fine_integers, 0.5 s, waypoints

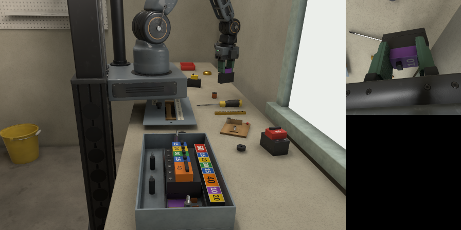R 414 126 149, -1 1 -100, 95 32 0, 37. Base. Camera -51 -1037 404, 17 91 -37, 98 -18 1
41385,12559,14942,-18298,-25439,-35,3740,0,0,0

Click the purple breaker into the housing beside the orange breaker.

40471,-4867,14997,-26157,-17417,58,0,-3,0,-4
